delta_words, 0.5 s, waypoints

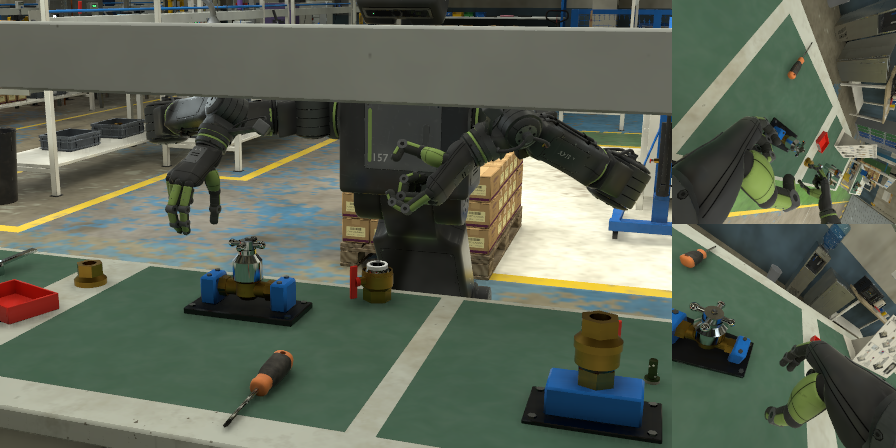R -251 401 1602, 1 100 1, -58 1 -81, 64, tips 15 7 125, 24 86 126, 7 86 125, -10 40 66, -22 39 59. L 82 280 1432, -95 0 31, 16 -86 48, 30, tips 16 -16 107, 16 -78 107, 6 -44 74, -10 -40 65, -21 -39 60. Base. Camera 1410, 0 24 97, 100 0 0

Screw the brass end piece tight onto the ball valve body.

R left 181 down 32 away 32 cw 27 open 1t500500500i500501500m500500500r500500500l501500499 L right 0t499501500i500500500m500500500r500500500l500500500 B500500500
